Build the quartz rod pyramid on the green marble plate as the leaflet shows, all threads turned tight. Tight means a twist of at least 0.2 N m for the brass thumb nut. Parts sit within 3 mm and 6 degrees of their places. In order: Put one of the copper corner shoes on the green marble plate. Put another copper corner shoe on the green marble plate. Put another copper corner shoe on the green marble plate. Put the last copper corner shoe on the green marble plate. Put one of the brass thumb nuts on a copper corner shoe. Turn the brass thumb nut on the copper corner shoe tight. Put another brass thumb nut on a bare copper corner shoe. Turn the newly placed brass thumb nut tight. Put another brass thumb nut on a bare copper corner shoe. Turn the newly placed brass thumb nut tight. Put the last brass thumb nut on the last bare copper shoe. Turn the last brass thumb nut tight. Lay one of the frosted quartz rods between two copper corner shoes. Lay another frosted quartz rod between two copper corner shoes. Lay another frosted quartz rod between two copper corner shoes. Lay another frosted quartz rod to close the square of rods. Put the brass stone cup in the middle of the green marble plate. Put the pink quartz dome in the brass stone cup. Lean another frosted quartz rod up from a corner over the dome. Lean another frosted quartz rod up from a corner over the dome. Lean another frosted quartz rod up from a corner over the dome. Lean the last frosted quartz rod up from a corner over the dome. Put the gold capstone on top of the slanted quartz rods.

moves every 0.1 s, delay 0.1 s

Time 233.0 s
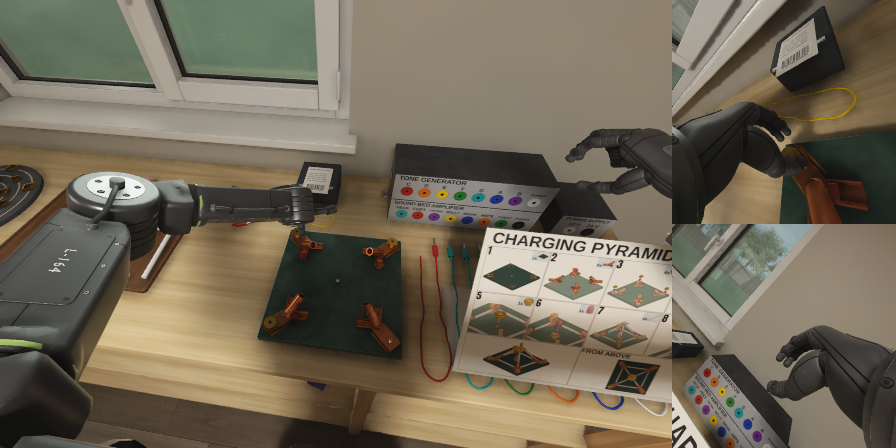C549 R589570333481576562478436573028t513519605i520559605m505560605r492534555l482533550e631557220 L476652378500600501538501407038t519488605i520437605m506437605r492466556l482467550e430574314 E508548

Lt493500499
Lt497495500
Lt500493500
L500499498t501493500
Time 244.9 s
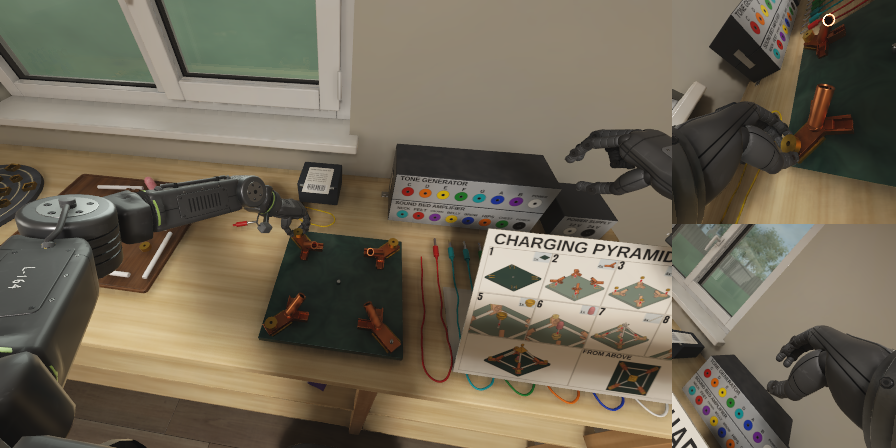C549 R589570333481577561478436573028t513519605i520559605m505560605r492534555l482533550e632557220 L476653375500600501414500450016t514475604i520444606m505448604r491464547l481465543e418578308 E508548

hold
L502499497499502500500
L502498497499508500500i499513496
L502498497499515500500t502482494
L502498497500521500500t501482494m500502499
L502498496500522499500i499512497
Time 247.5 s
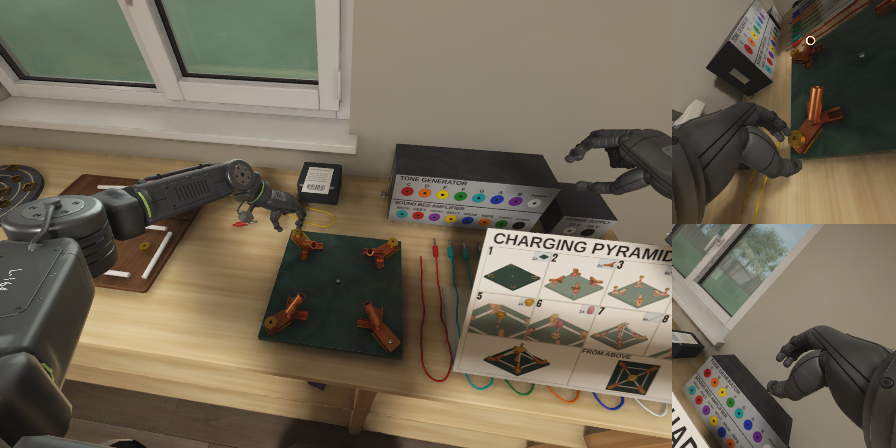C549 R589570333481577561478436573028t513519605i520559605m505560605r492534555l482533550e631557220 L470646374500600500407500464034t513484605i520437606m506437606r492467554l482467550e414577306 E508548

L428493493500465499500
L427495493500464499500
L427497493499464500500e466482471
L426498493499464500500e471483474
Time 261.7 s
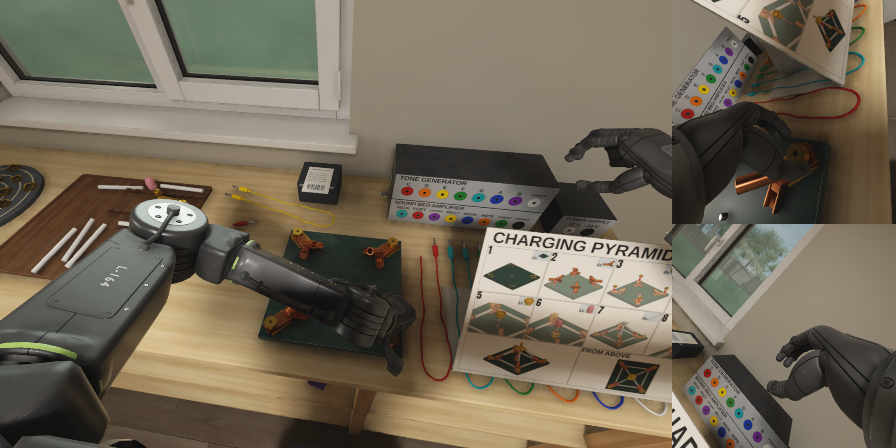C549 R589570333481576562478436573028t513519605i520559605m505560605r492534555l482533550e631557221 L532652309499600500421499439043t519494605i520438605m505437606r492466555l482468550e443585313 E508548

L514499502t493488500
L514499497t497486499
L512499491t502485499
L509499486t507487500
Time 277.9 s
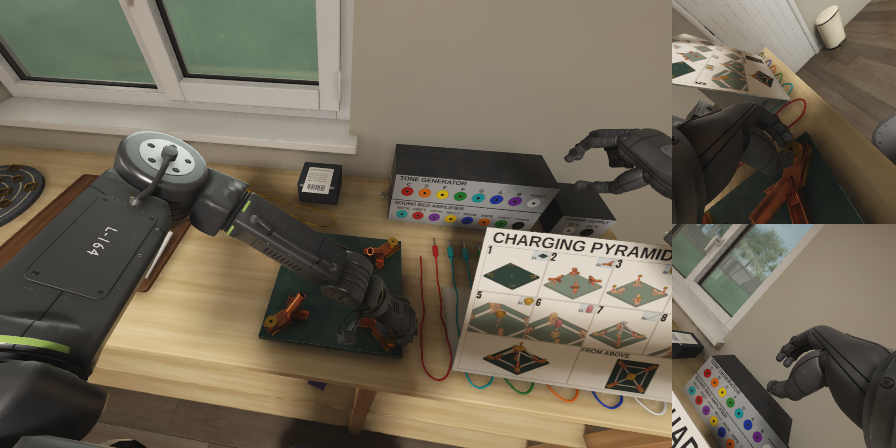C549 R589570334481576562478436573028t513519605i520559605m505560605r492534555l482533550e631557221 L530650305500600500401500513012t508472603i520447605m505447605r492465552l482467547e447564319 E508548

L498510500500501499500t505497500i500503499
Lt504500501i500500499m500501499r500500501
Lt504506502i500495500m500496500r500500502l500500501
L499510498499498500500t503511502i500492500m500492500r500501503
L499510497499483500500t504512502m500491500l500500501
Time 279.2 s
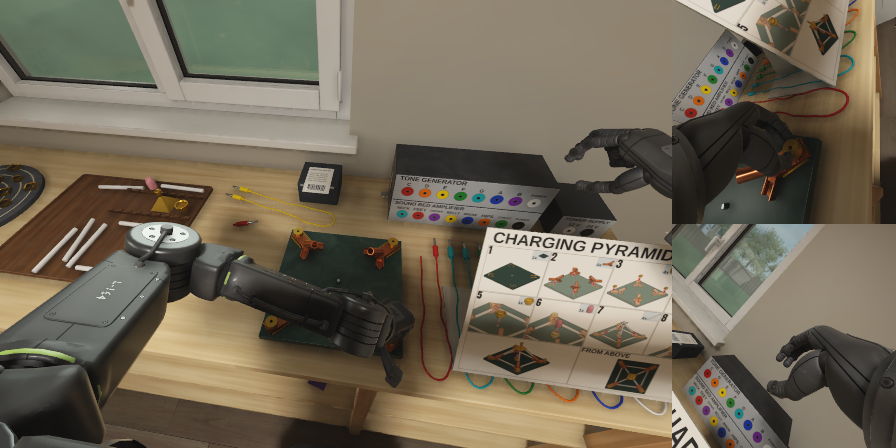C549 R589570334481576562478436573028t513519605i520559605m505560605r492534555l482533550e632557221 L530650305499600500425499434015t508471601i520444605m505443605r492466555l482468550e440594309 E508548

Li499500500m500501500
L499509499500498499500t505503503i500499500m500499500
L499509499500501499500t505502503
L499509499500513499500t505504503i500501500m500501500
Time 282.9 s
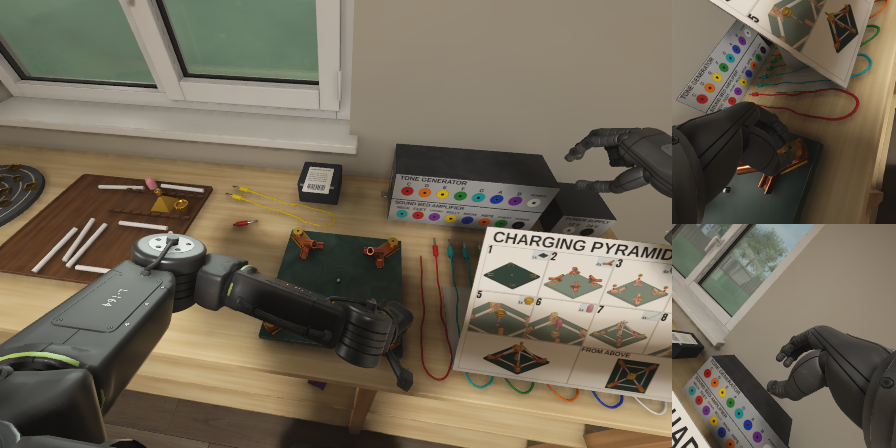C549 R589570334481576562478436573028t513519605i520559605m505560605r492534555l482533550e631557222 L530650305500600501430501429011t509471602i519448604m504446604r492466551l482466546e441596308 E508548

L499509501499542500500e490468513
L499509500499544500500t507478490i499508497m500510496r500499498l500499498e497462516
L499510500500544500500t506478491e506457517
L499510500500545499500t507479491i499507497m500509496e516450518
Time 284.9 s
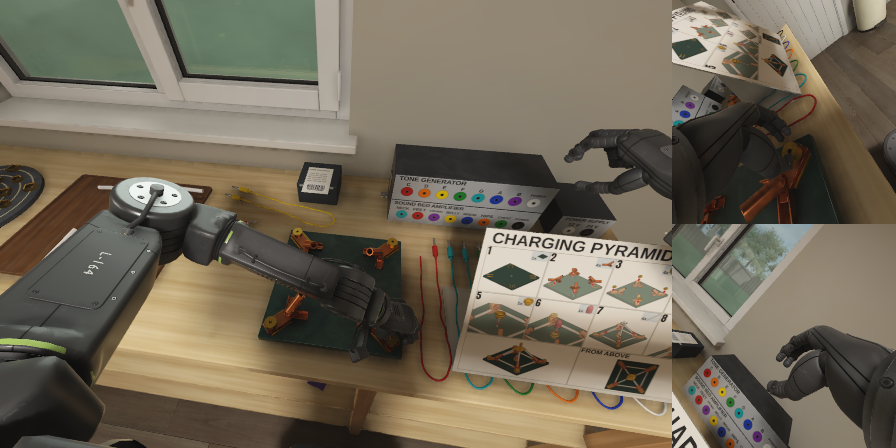C549 R589570334481577561478436573028t513519605i520559605m505560605r492534555l482533550e631557221 L530650304499600500402499482024t507474601i520437605m506438605r492466553l482467549e440578315 E508548

L497508501501440498500t505507503m500505500e507557475
L498508500501455498500i500505500m500505500
Lm500505500
Lt505503502i499504499m500502499
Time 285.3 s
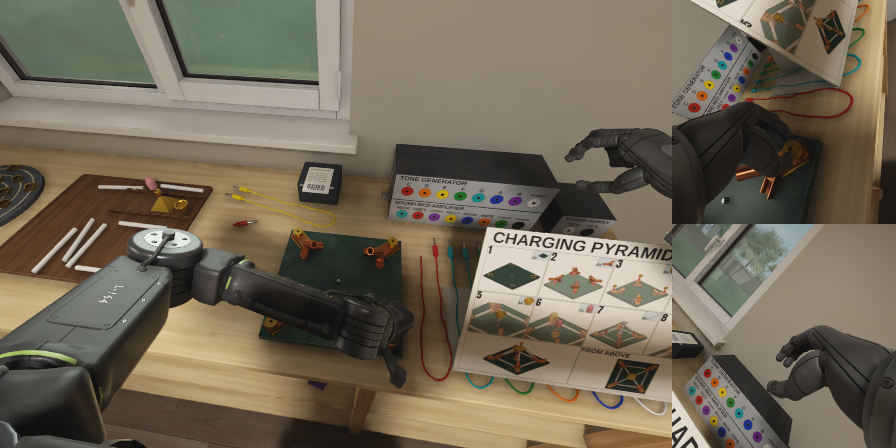C549 R589570334481576562478436573028t513519605i520559605m505560605r492534555l482533550e631557221 L530650305499600500427500431015t508473601i520445606m505444605r492466556l482467550e440594309 E508548

Lt505489498i498511496m499507496r500500498l500500498
L498509498500498499500t507477492i497517494m499513494
L498508499500501499500t508474489i497518493m499514494r500500497l501500498
L498509499500513499500l501499498
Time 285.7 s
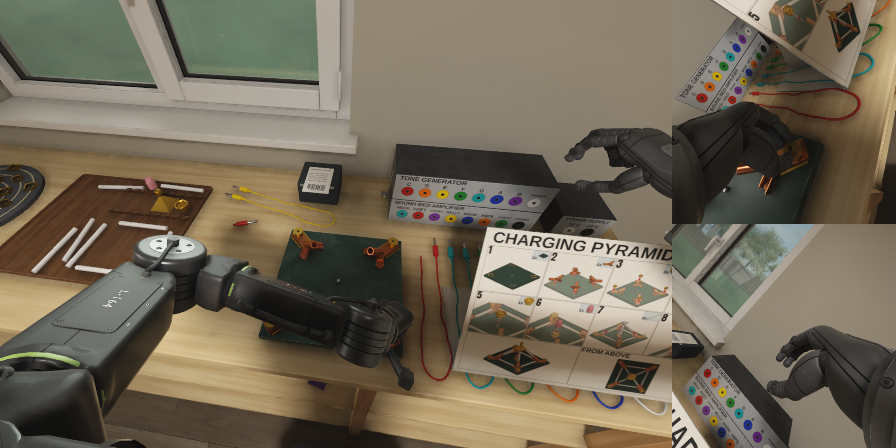C549 R589570334481576562478436573028t513519605i520559605m505560605r492534555l482533550e632557222 L530650305500600500432500427011t508472601i520448605m505447604r492466554l482467548e441597308 E508548

L498509499500526500500t508475489r500500498
L498509499500537500500t508477490i499512495m500510494r500500498l500500498e487475511
L498509499500542500500t507481493i499510496m500509496r500500498l500500498e491468514
L498509499500544500500t507485495i499508497m500507497r500500498
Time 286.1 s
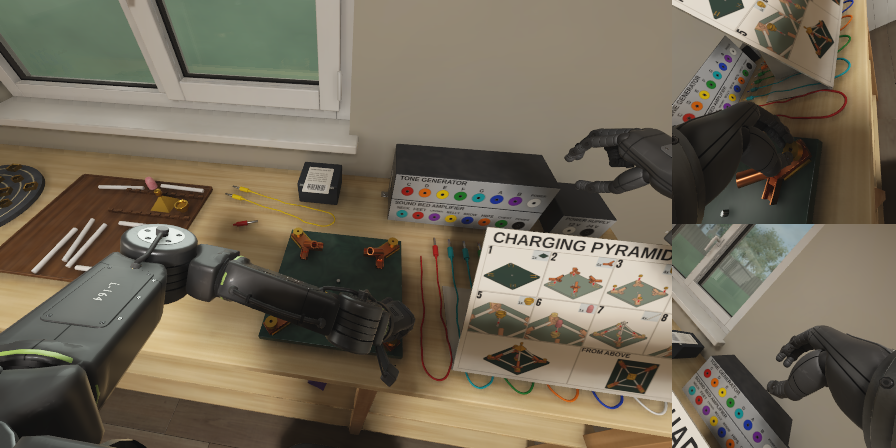C549 R589570334481576562478436573028t513519605i520559605m505560605r492534555l482533550e632557221 L530650305501600501415501447009t508471602i519451604m504448604r492466552l483467546e438593309 E508548

L498509498499545500500t507488496i499507498m500505498r500500498l500500498
L498510498499545501500t507490497i499506498m501504498r500500498
L498509498499542500500t506491498i499505499m501503499r500500498l500500498
L498509500500531500500r500499498l500499499e529456512
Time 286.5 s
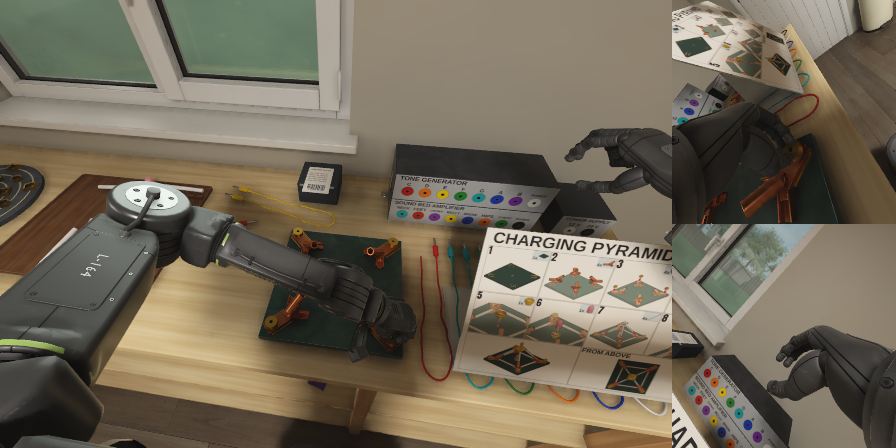C549 R589570334481577562478436573028t513519605i520559605m505560605r492534555l482533550e631557221 L530650305500600500400500493009t507472602i520451604m505448604r492466549l482467544e439579315 E508548

Ll500499499e521474506
Lt507490497m500504498
L497509500r499499499l500499499
hold
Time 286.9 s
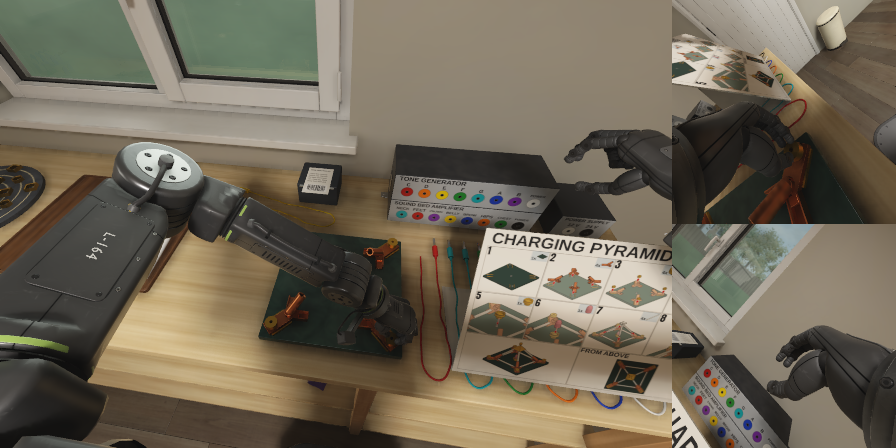C549 R589570334481576562478435573028t513519605i520559605m505560605r492534555l482533550e631557221 L530651305501600500401501513009t508472602i519452604m505448604r492465548l482466543e445567318 E508548

Lt506488497i499506498
Lm500504498r500499500
Lt506493499i499501499m500501499r500500501l500500501
L497509500500501500500t505503502i500493501m500495501r500501505l501502505
Lt505510502i501488501m500491501l500501505
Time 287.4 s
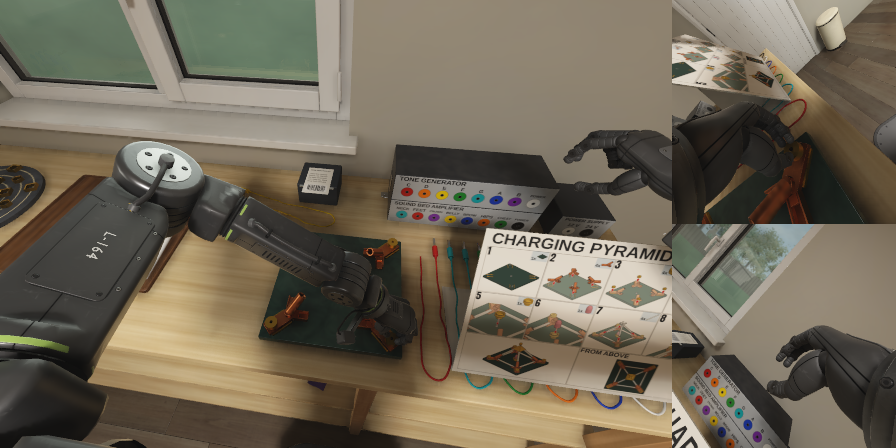C549 R589571334481576562478436573028t513519605i520559605m505560605r492534555l482533550e631557221 L530651305501600500401501514010t508472602i520451604m505448604r491464548l482465543e445567318 E508548

L498509499500498500500t505513503i500487502m500490502r500501507l501502506
L499510497499483501500t505515503i500486502m500494501
L498509497499465501500t506517504i500494501r500501503
L497509498500450500500t507518504i500499500r500500501l500500501e471575477
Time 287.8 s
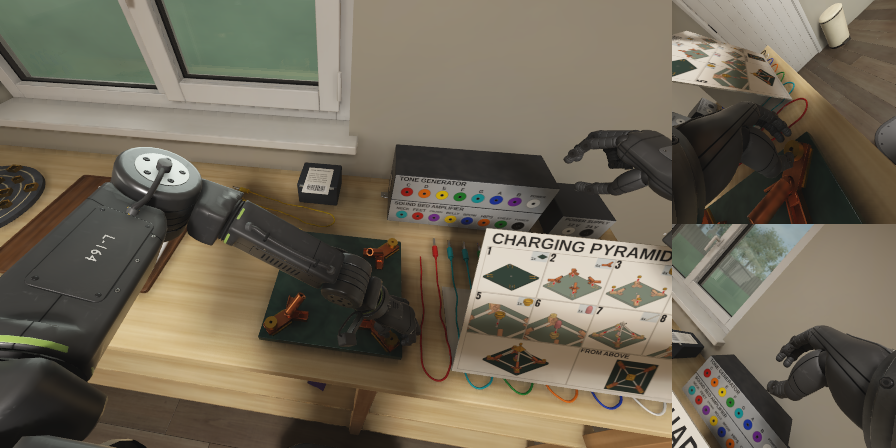C549 R589571334481576562478436573028t513519605i520559605m505560605r492534555l482533550e631557221 L530651305500600500400500507023t508474601i520437606m505438605r491466555l482467549e444568318 E508548

L496509500500441499500t507511504i500504500m500503500e481575473
L497509501501438498500t506508503i500510500m500505500e496567473
L498509501501440498500t505508503i500506500m500505500
L498508500501455498500i500507500m500505500
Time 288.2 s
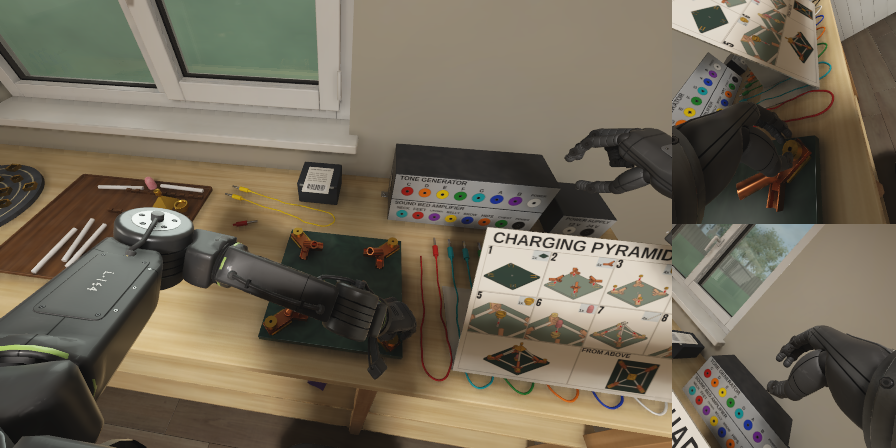C549 R589570334481576562478436573028t513519605i520559605m505560605r492534555l482533550e631557221 L530650305499600500413499451017t508472601i520442606m505442605r492466555l482467550e438587312 E508548

Li500504499m500505500
Lt505504502m500502499
L498509499500495499500t506491499i499509497m500506497r500500498l500500498
Lt507479493i498515495m499512494
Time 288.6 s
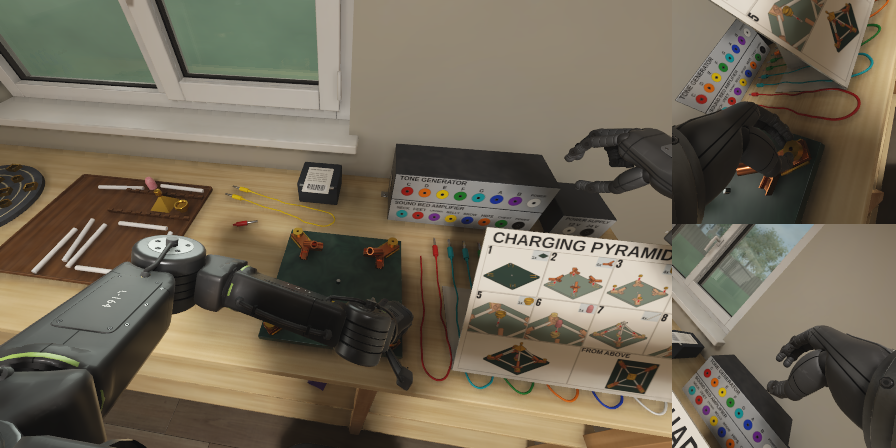C549 R589570334481576562478436573028t513519605i520559605m505560605r492534555l482533550e631557221 L530650305500600501431500427013t508472601i520446605m505446605r491466555l482467550e441597308 E508548

L499508499500501499500t508474489i497517493m499514493r500500497l501500498
L499509499500513500500l501499498
L499509499500526500500t508476489m500512494r500500498
L499509499500537500500t507478490i499512495m501511494r500500498l500500498e487475511
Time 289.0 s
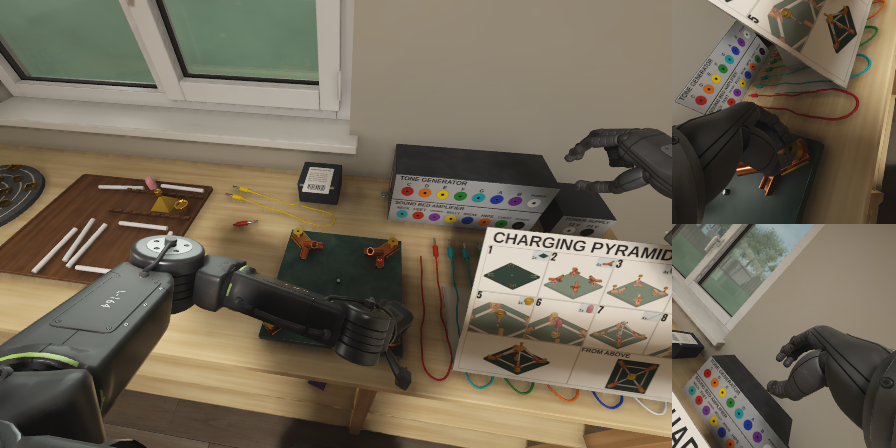C549 R589570334481576562478436573028t513519605i520559605m505560605r492534555l482533550e631557222 L530650305500600501428501431009t508471602i519450604m504448604r492466552l482467547e440597308 E508548

L498509499500542500500t507481492i499510496m501509495r500500498l500500498e490468514
L498509499500544500500t507483494i499509497m500508496r500500498e497462516
L498509498499545500500t507486495i498507498m500507497r500500498l500500498
L498509498499545500500t507488496i498506498m500506497r500499498
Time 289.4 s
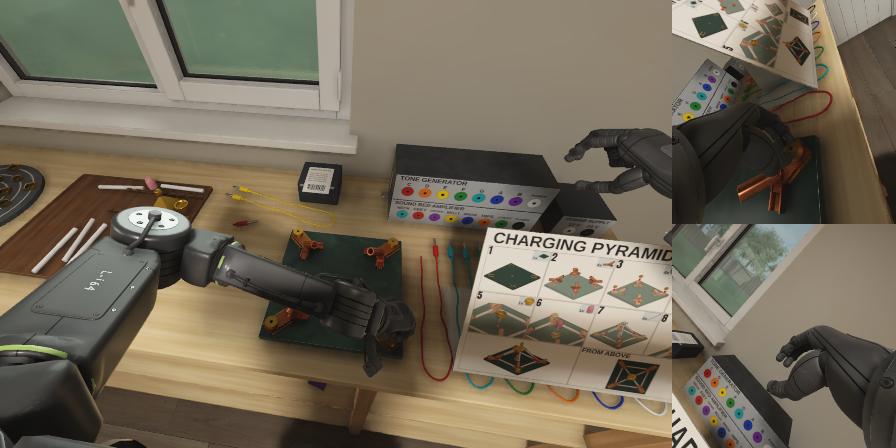C549 R589570334481577562478436573028t513519605i520559605m505560605r492534555l482533550e632557221 L530650305500600501405501468009t507471602i520451604m505448604r492466550l482467545e437587312 E508548

L498509498499543500500t507489497i499505499m500505498r500499498l500499498
L498509500500531500500
Lr500499499
hold
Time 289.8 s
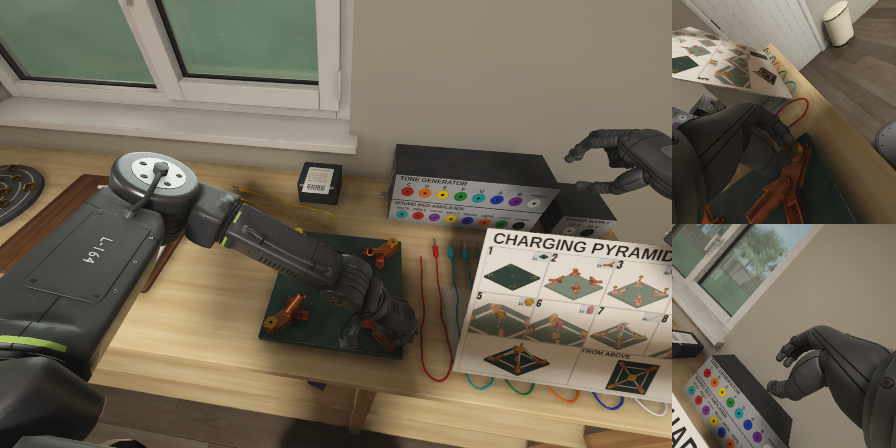C549 R589570333481577561478436573028t513519605i520559605m505560605r492534555l482533550e631557221 L530650304500600500401501510009t507471602i520451604m505448604r492465548l482466543e443570317 E508548

hold
hold
hold
L498509499500501500500r500499499l500499500
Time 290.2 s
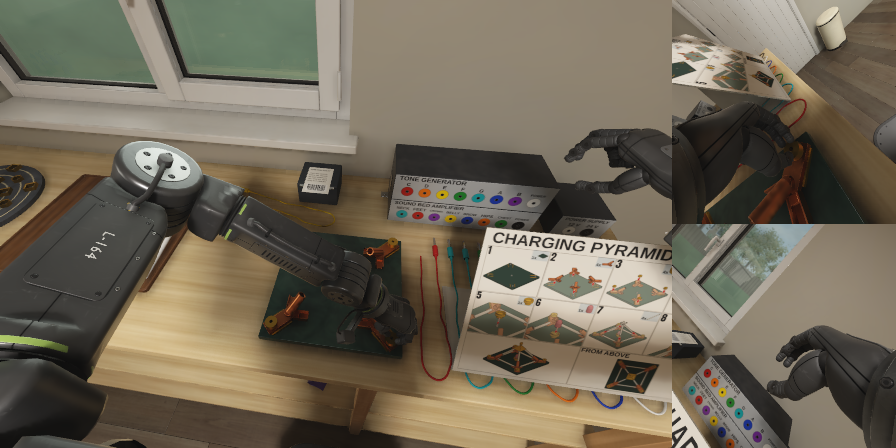C549 R589570334481576562478436573028t513519605i520559605m505560605r492534555l482533550e631557221 L530650305501600500401501513009t508471602i520451604m505448604r492465548l482466543e445566318 E508548

Lt505494498i499501499m500501499r500500501l500500501
Lt505504502i500494501m500495501r500501504l500501503
L498509499500498501500t504511502i501489501m500491501r500502507l500501504
L499509497499483501500t505513503i501488502m500490502l500501503
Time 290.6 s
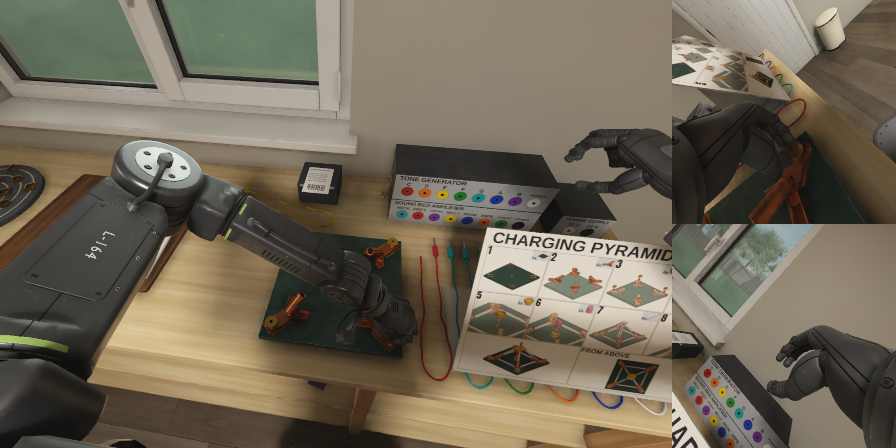C549 R589570334481576562478436573028t513519605i520559605m505560605r492534555l482533550e631557221 L530650305501600500401501514011t508471601i520450604m505446604r492465550l482466545e445566318 E508548

L499509497499465501500t505515503i500486502m500494501
L498509498500450500500t507516504i499493501r500500502l500500501
L496508500501441499500t507510504i499503500m500503500l501501503e481575472
L496508501501438498500t506508504i500510500m500505500e496567472
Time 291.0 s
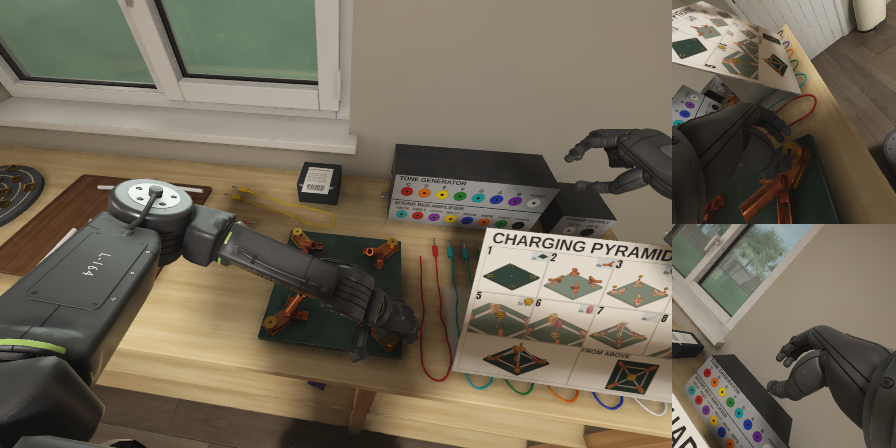C549 R589570333481577561478436573028t513519605i520559605m505560605r492534555l482533550e631557221 L530651304499600500402499482024t507474601i520436606m505438605r492466555l482466547e439578315 E508548

L497508501501440498500t506508504i500511500e508557475
L498508500500455498500i500506500m500505500e511541481
L499508500500473498500i500501500m500505500
Lt505503502i500505499m500503499
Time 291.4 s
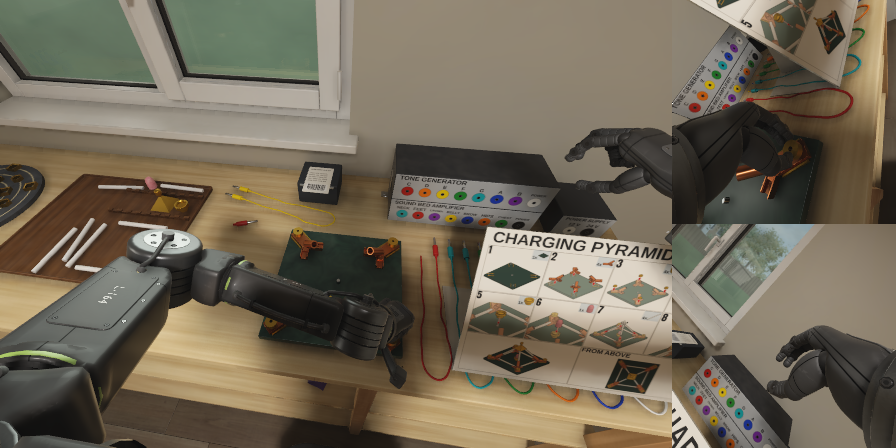C549 R589570334481576562478436573028t513519605i520559605m505560605r492534555l482533550e631557221 L530650305499600500427500431014t508472602i520445606m505444605r492466555l482467550e440595309 E508548

L498509499t506489497i499511496m500507496r500500498l500499498
Lt507477490i498517493m500512493l500500498
L499509499500501500500t508474489i497518493m500513494r500500497
L499509499500513500500i497516493l501500498
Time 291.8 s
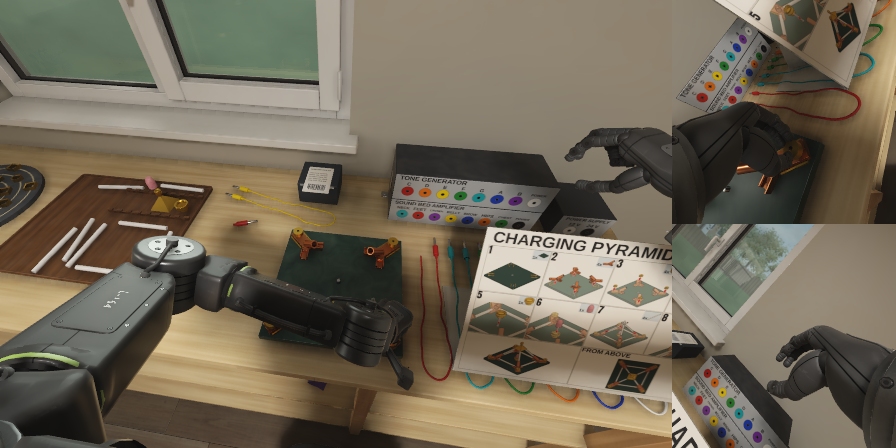C549 R589570334481576562478436573028t513519605i520559605m505560605r492534555l482533550e632557221 L530650305500600500432500427010t508471601i521450604m505447604r492466553l482467548e441597308 E508548

L499509499500526500500t508476490i497513495m499512495r500500498
L498509498500537500500t508479491i497511496m499510495r500500498l501499498e486476510
L498509499500542500500t508483494i498508497m499508496r500500498l500500498e490469513
L498509499500544500500t507487496i498506498m500506497r500500498l500500498e496462516
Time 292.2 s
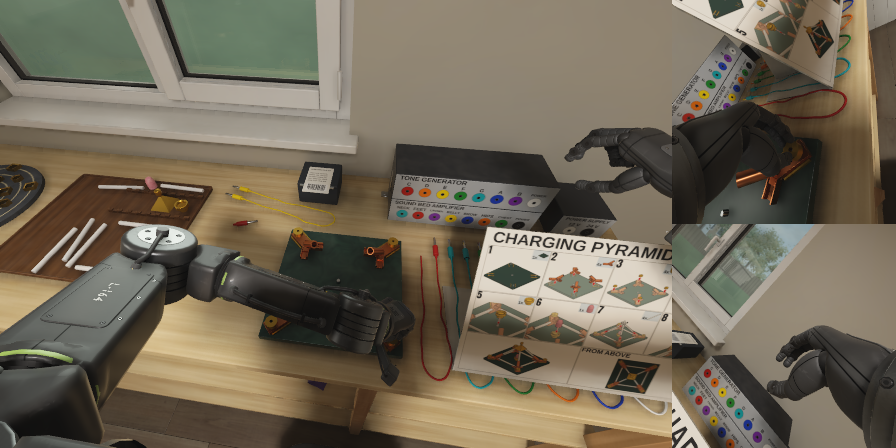C549 R589570334481576562478436573028t513519605i520559605m505560605r492534555l482533550e632557221 L530650305500600500415500447009t507471602i520451604m505448604r492466551l483467546e438593309 E508548

L498509499500545500500t507490497i499505498m500504498r500500498l500500498
L498509498499545500500t507492498i499504499r500500498
L498509499499542500500t507493498m500503498
L498509500500531500500t507491498r500499498l500499499
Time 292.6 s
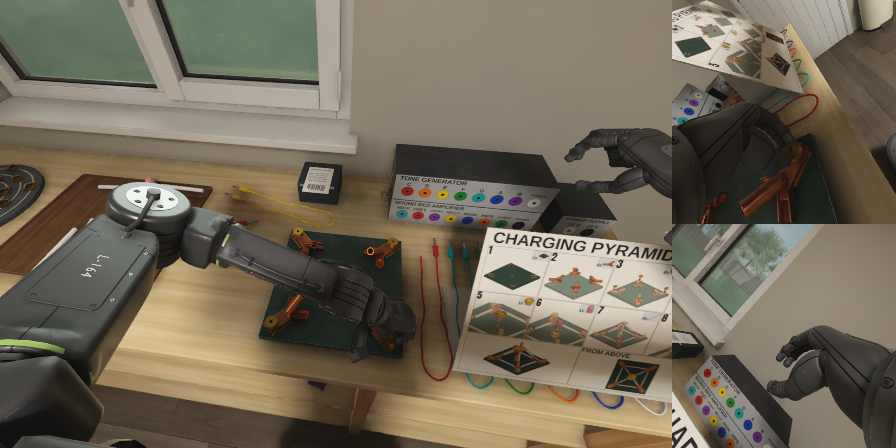C549 R589570334481577562478436573028t513519605i520559605m505560605r492534555l482533550e632557221 L530650305500600500400500493009t506471602i520451604m505448604r492466549l483467544e439579315 E508548

Lt508489497i499505499m500505498
Lt508484495i499507498m500506498
Lt507482494i498508497m500507497r499499499l500499499
Lt507482494
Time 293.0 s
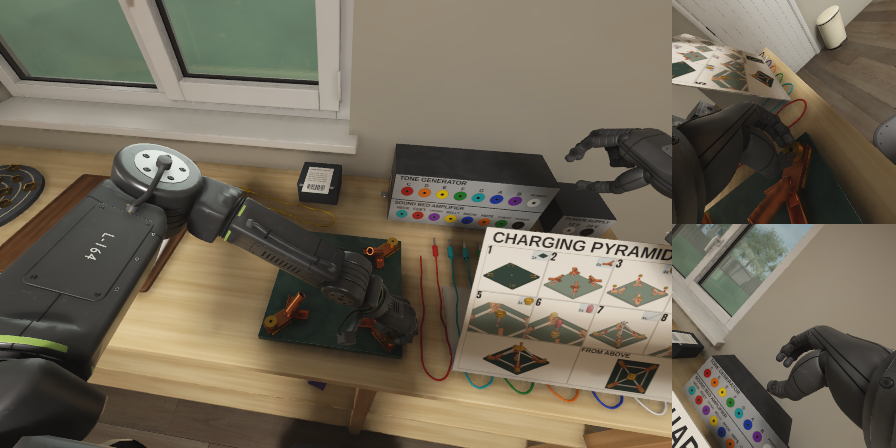C549 R589570334481576562478435573028t513519605i520559605m505560605r492534555l482533550e631557221 L530650305500600500401500513009t507472602i520451604m505448604r492465547l482466543e445567318 E508548

Lt507483494
hold
Lt507485496i499507498m500506498r500499500
Lt507486496i499506498m500505498
Lt506492498i499502499m500502499r500500501l500501501
L498509500500501500500t505503501i500494501m500495501r500502505l500501503
Lt505511502i501488501m500491501l500501505
L498509499499498500500t505513503i501487502m500490502r500501507l500501504
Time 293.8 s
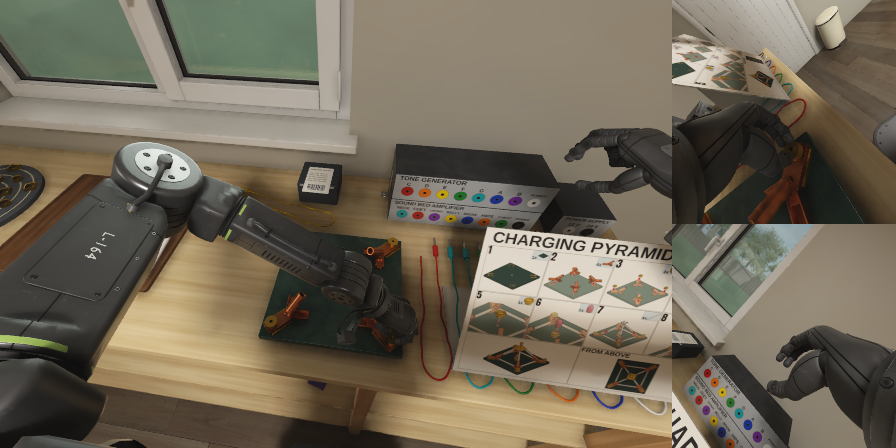C549 R589570334481576562478436573028t513519605i520559605m505560605r492534555l482533550e631557222 L530650305500600500401500514010t508471602i520450604m505447604r492465548l482466543e445567318 E508548

L499509498499483500500t506515503i500486502m500494501
L498509497499465500500t506516504i500494501l500500501
L497509498500451500500t507517504i499499500l500500501
L496509500500442499500t507511504i500503500m500503500l501501503e481573473
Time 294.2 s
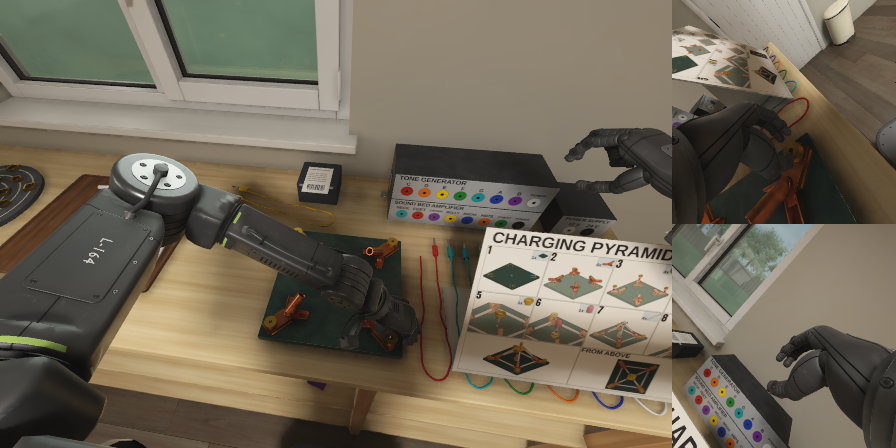C549 R589570334481576561478436573028t513519605i520559605m505560605r492534555l482533550e631557221 L530650304500600500400500502024t508474601i520437605m505438605r492466555l482467547e441573317 E508548

L496509502501439498500t504507503i500509500m500505500e496565473
L497509502501441498500i500511500
L498509501501456498500t503508503i500506500m500505500
Li500504500m500505500
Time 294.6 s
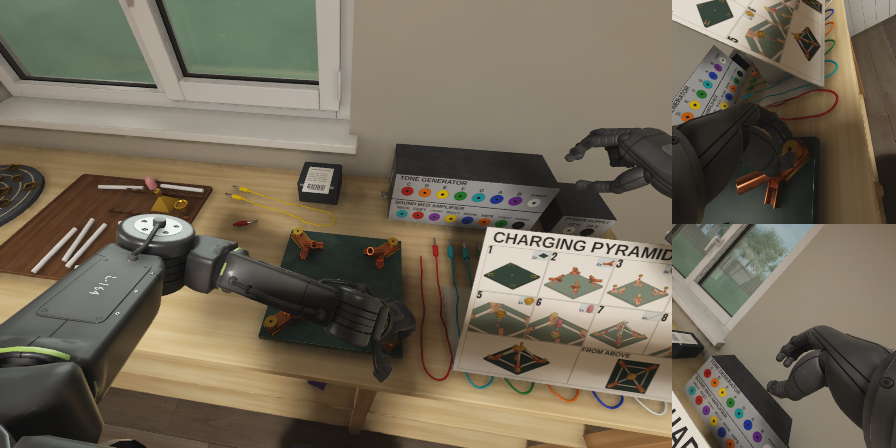C549 R589570334481576562478436573028t513519605i520559605m505560605r492534555l482533550e631557221 L530650305499600500416499445017t510473602i520444606m505442605r492466555l482468550e439591310 E508548

Lt503502502i499504499m500503499
Lt503500502i499505499r500500499l500499499
Lt503499501i499505498m500502498r500500498
L498509499500501499500m500502499l500500498
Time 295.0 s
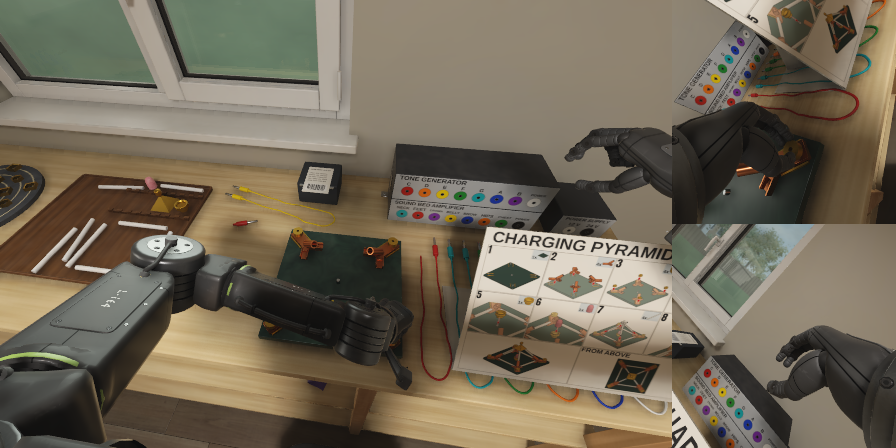C549 R589570334481576562478436573028t513519605i520559605m505560605r492534555l482533550e631557222 L530650305500600501430500428014t510473602i520447606m505446605r492466555l482467550e440597308 E508548

L498510500500512500500l500500498
L498510500500524500500r500500499
L498510500500535500500e488477510
L498509500500537500500e490472512
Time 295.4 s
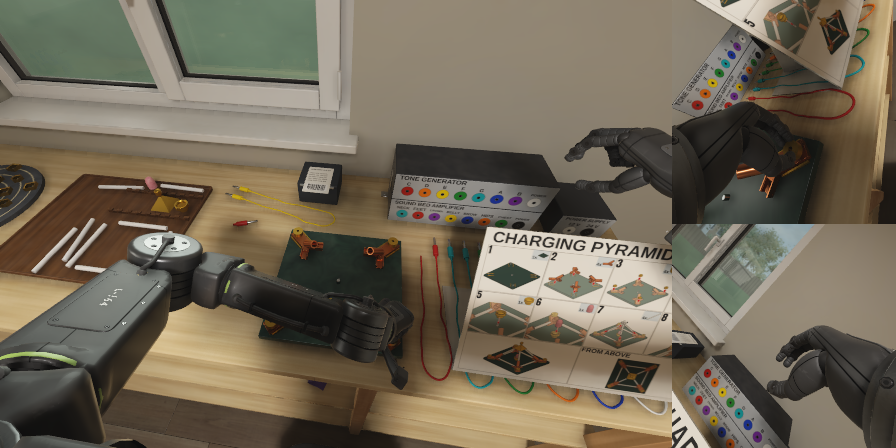C549 R589570334481576562478436573028t513519605i520559605m505560605r492534555l482533550e631557222 L530650305500600501424500435013t511473602i520448605m505446604r492466553l482467548e439595309 E508548

L498509500500529499500
hold
hold
hold
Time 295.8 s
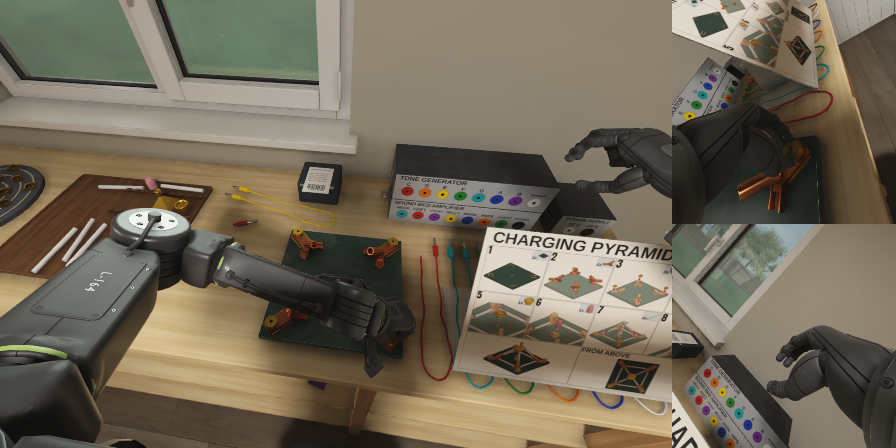C549 R589570334481576562478436573028t513519605i520559605m505560605r492534555l482533550e631557221 L530650305500600501407501463013t511473602i520448605m505446604r492466553l482467548e437587312 E508548

Lt502498501m500502500
Lt502497500i500504499r500500499
Lt502495500i499505499m500503499
Lt501496500l500500499
L499510499499502500500t501497500i499503499m500502499
L499510499499514500500
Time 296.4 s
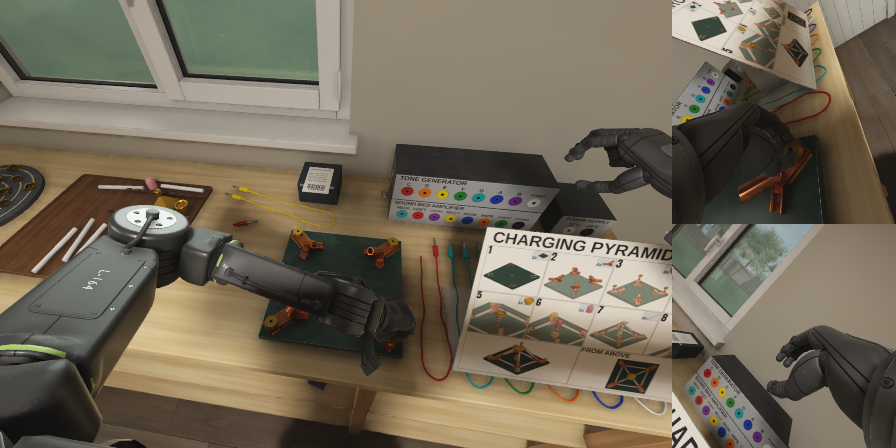C549 R589570334481576562478436573028t513519605i520559605m505560605r492534555l482533550e631557222 L530650305501600501406501465012t512473602i520449605m505447604r492466552l482467547e437586312 E508548

L498510499499527501500t502495500i500504499m500503500
L498510499500538500500t502494499i500505499m500503499
L498510499500541500500t503493499m500504499r500499499e529447517
L498509500500531499500t503492499i499506499e527455513
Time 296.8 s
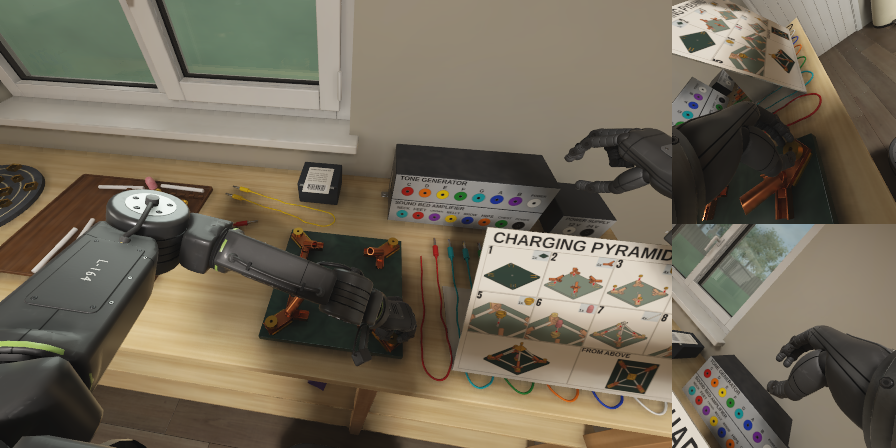C549 R589570334481576562478436573028t513519605i520559605m505560605r492534555l482533550e632557221 L530650305500600500400500492012t510473602i520450605m505447604r492466552l482467547e440575316 E508548

Lt504491498i499505498m500505499
Lt503495500i499501499m501501500r500500501
Lt502504501i500493500m501495501r500500502l501500501
L498508500t502510502i501488501m501491501l500500501
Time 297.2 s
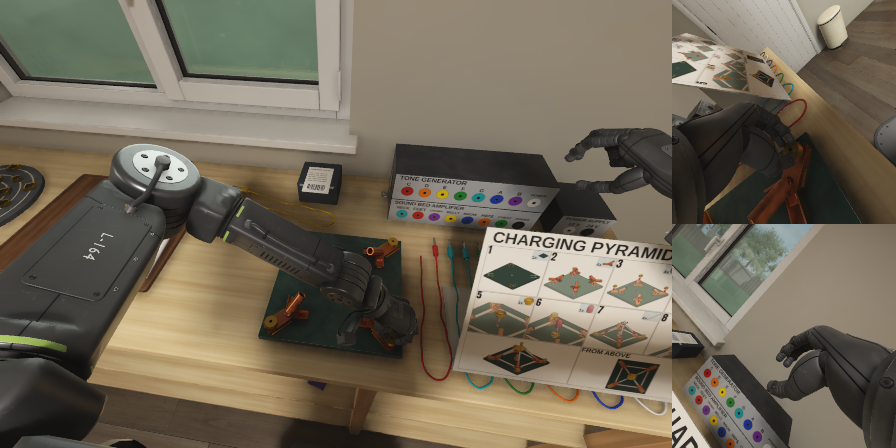C549 R589570334481576562478436573028t513519605i520559605m505560605r492534555l482533550e631557221 L530650305501600500401501513012t511473602i520450604m505447604r492465551l482467547e444567318 E508548

Lt501512503i500488501m500491502r500500502l500500501
Lt502514503i500490501m500493501r500500502l500500501
Lt501516503i500497500m500498500l500500501
Lt502517503l500500501
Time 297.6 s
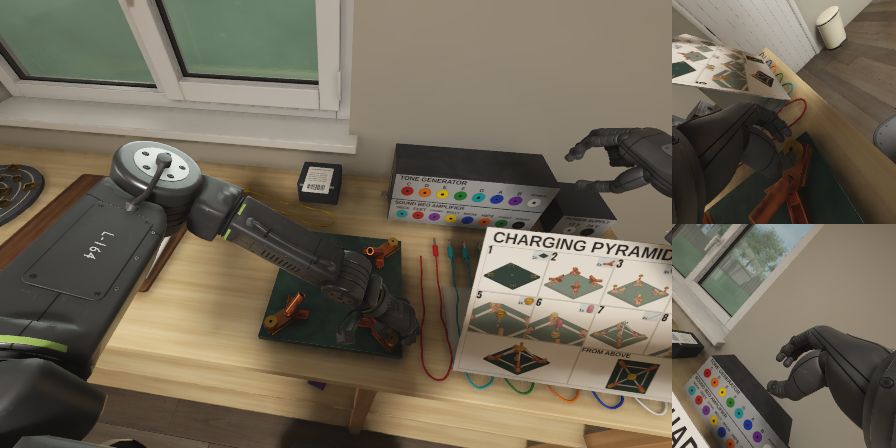C549 R589570334481576562478436573028t513519605i520559605m505560605r492534555l482533550e631557221 L530650305500600500401500513023t512474602i520438605m505438605r492465554l482467548e445566318 E508548

L497508499t502519504r500501501l500500501
Lt502520504i500501500
Lt502522503l501500501
Lt502523502
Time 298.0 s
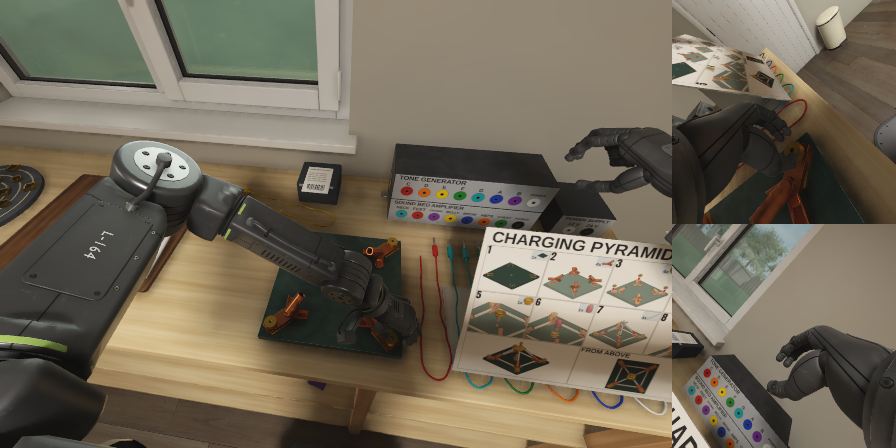C549 R589570334481576562478436573028t513519605i520559605m505560605r492534555l482533550e631557221 L530650305501600500401501513025t512476603i520438605m505438605r492466555l482467550e445566318 E508548

L495509500t503525502
L493508500499500501500t503526502
L493504500t503527502
L493501500t503527501
L498494499t499495499
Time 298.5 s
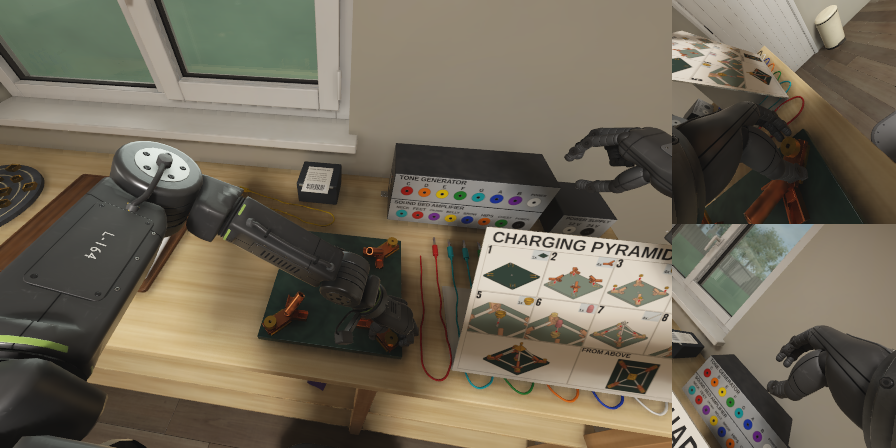C549 R589570334481577561478436573028t513519605i520559605m505560605r492534555l482533550e631557221 L529651305499600500401500513048t515498605i520438605m505438605r492466555l482467550e445566318 E508548

Lt498485499
Lt498484500
hold
Lt499495500
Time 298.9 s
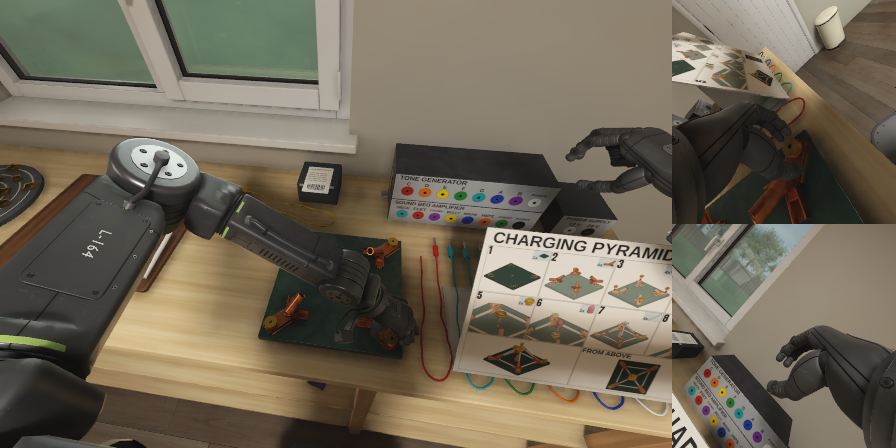C549 R589570333481576562478436573028t513519605i520559605m505560605r492534555l482533550e631557221 L529650305500600499401500513035t513486605i520438605m505438605r492466555l482467550e444565318 E508548

hold
hold
hold
L500495498
L501491499501499499500
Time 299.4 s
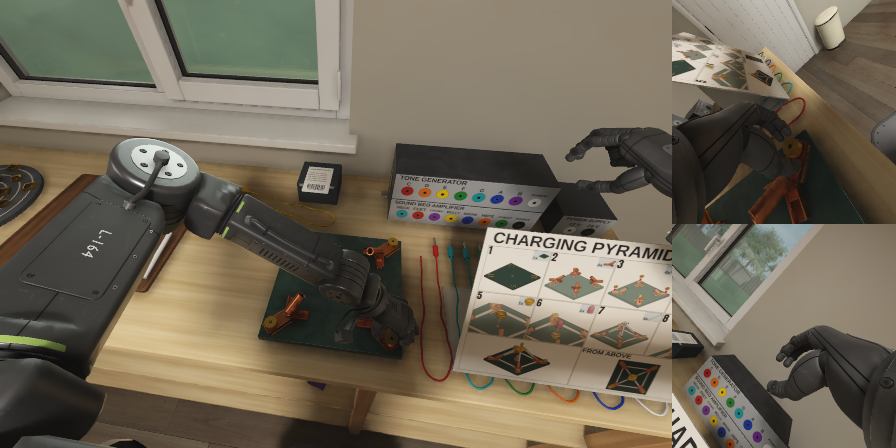C549 R589570333481577561478436573028t513519605i520559605m505560605r492534555l482533550e631557220 L529650305500600499401500513033t512483605i520438605m505438605r492466555l482467550e444565318 E508548

L501490499
L501494499
L500502499
L499509499
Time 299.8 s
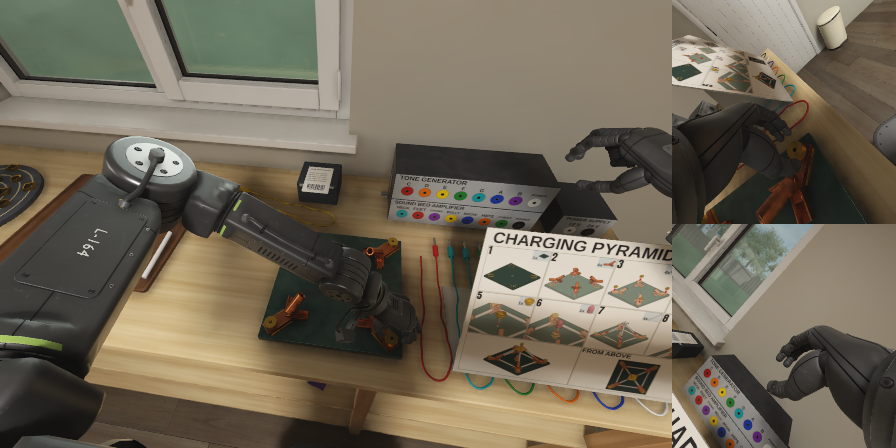C549 R589570333481577561478436573028t513519605i520559605m505560605r492534555l482533550e631557220 L530647305500600500401500513033t512483605i520438605m505438605r492466555l482467550e444565318 E508548

L499512499
L499513499
L499509499
hold
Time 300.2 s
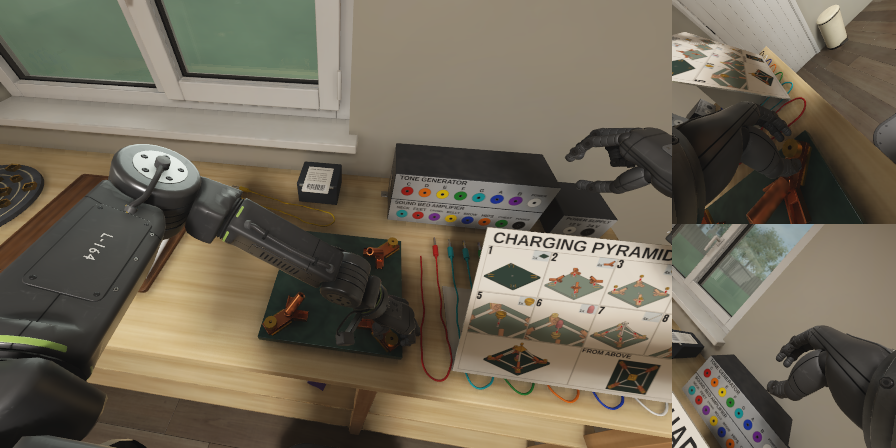C549 R589570333481577561478436573028t513519605i520559605m505560605r492534555l482533550e631557220 L530651305500600500401500513033t512483605i520438605m505438605r492466555l482467550e444568317 E508548

hold
hold
hold
L499501498500484501500
L499502498500467501500
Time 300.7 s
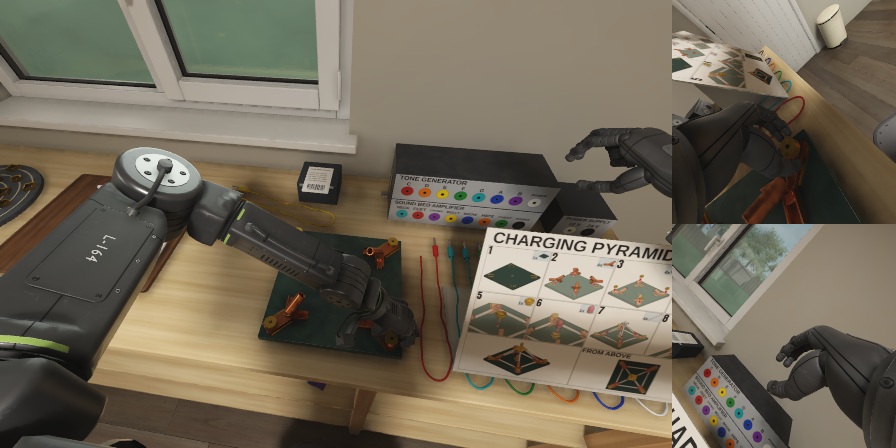C549 R589570333481577561478436573028t513519605i520559605m505560605r492534555l482533550e631557220 L530652304500600500401500513033t512483605i520438605m505438605r492466555l482467550e444568317 E508548

L499502499500451500500
L499500502501443499500t500497500i500503500m500502500e483565475
L499499503501440499500t500495500i500508500m500508500
L499498502502442499500i500505500m500510500
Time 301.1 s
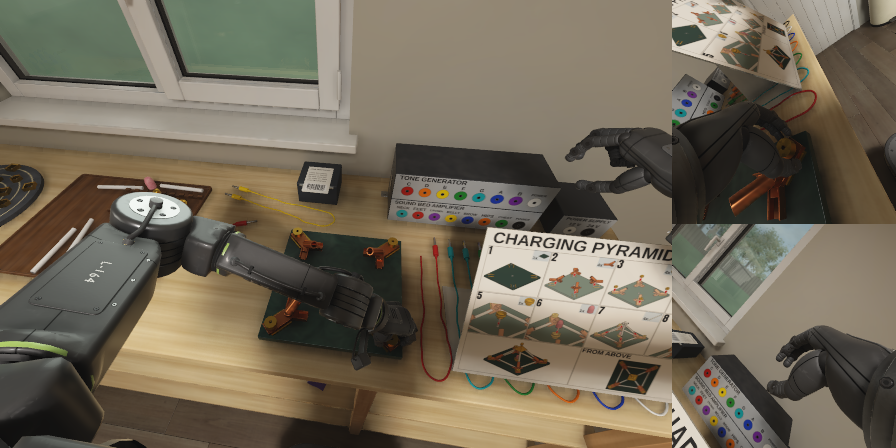C549 R589570333481577561478436573028t513519605i520559605m505560605r492534555l482533550e631557220 L530653304498600499404498473032t512483605i520438605m505438605r492466555l482467550e438585312 E508548

L500498501501457499500t500495500i500505500m500504500
Lt500495500i500505500m500499500
L498498500501489499500t500495500
Lt501493498i499503499m500505499
